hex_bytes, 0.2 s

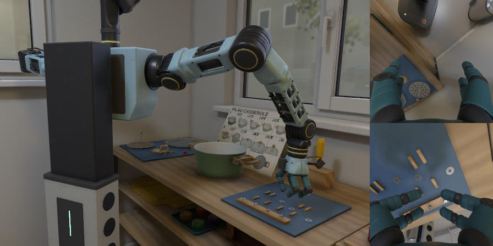R 338 379 895, -6 100 0, 10 1 -100, 28, tips 19 -22 109, 19 22 109, -19 22 109, -19 -21 109. L -388 157 1448, 0 100 -1, -99 0 13, 112, tips 19 66 131, 19 -66 131, -19 -66 131, -19 66 131. Base. Camera 446, 0 16 99, 100 -1 0

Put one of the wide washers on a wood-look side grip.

8588F38C780783E777BE98008008008008008008008008008008008008067FD7FD800800800000800800800800800800800800800800800800800800800
